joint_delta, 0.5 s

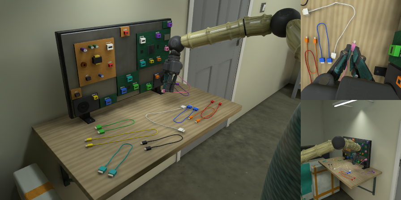R joints 119 32 47 80 -39 -69 -58, 850 -173 94, -13 30 -94, 98 -7 -16, 9. Torso joints 550. Camera 14 575 589, 71 -54 -45, -60 -80 1

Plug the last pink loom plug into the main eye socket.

R473608551468719512681491 T499
